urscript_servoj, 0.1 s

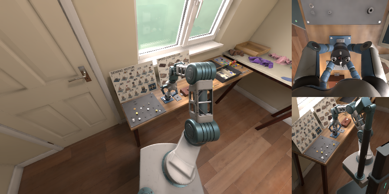R joints 38 -43 36 93 0 50 25, 619 -57 814, 1 0 -100, 95 -32 1, 62, tips 0 -41 157, 41 0 157, 0 41 157, -40 0 157. Torso joints 528. Base. Head -1 50. Camera 17 162 1496, 64 -1 -77, -1 -100 0
servoj([0.6549, -0.7584, 0.6313, 1.6282, -0.0004, 0.8739, 0.4290])
rq_move(156)
set_thumb([0.000, -0.041, 0.157])
set_index([0.041, 0.000, 0.157])
set_middle([0.000, 0.041, 0.157])
set_ring([-0.040, 0.000, 0.157])
set_torso([0.528])
set_base([0.000, 0.000, 0.0000])
set_head([-0.0114, 0.8741])

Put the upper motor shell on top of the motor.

rq_move(146)
set_thumb([0.000, -0.044, 0.157])
set_index([0.044, 0.000, 0.157])
set_middle([0.000, 0.044, 0.157])
set_ring([-0.044, 0.000, 0.157])
set_base([0.000, 0.000, -0.0001])
